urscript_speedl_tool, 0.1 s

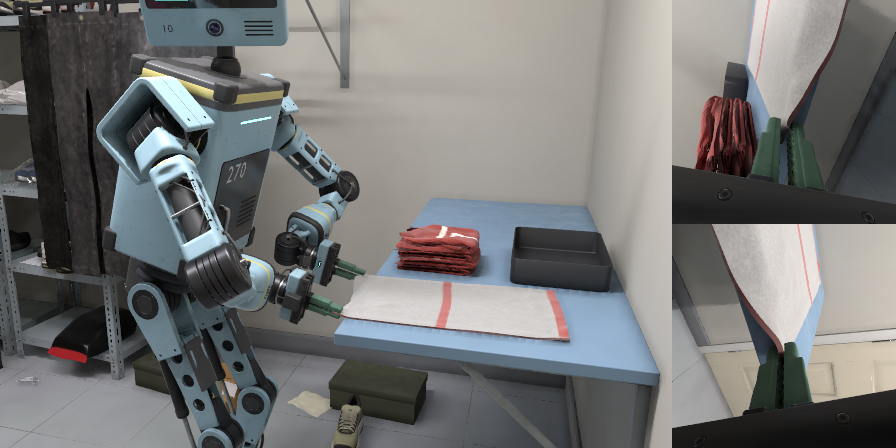R 0 531 1294, 93 27 -26, 26 -96 -7, 3. L 61 534 1549, 93 26 -27, -25 96 7, 9. Base. Camera 1361, 0 25 97, 100 0 0

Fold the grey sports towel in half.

speedl(in_tool([-0.004, 0.046, 0.010, 0.22, 0.02, 0.11]), a=5) # right
rq_move(255) # right
speedl(in_tool([-0.010, -0.057, 0.015, -0.23, 0.11, -0.06]), a=5) # left
rq_move(243) # left
set_base([0.000, 0.000, 0.00])
